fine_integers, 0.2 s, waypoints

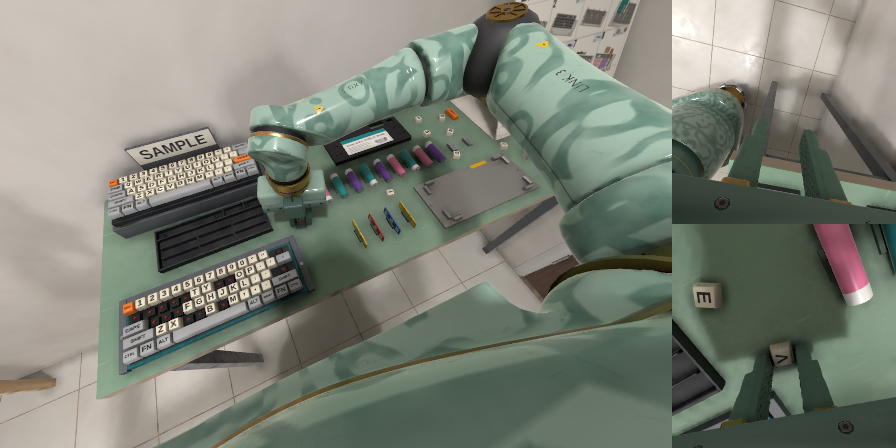R 442 -62 12, -1 0 -100, -27 -96 1, 23. L 340 452 121, 0 0 -100, 100 1 0, 30. Base. Head -24 60. Camera 178 -27 441, 46 -20 -87, -40 -92 0
44164,-6174,1239,31072,-4291,-83,2300,34017,45219,12074,22049,22360,-5,3000,0,0,0,-4137,10496

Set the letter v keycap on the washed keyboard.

44164,-6170,1266,31127,-4297,76,1400,34010,45216,12078,22049,22360,-1,3000,4,1,3,-4131,10482
